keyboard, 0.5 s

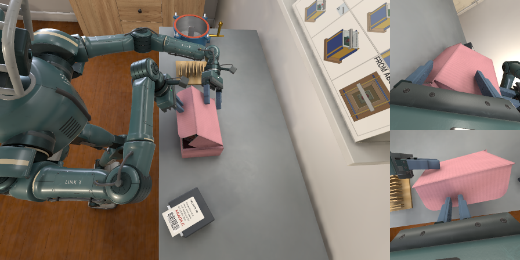R 9 628 421, 49 87 6, 11 0 -99, 16. L 143 690 485, 5 35 -93, -57 -76 -32, 100. Base. Camera 795, 9 88 46, 100 -10 0

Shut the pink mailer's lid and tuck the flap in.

R> d12 f34 w2 L> a5 f2 s1 i2 e2 l3
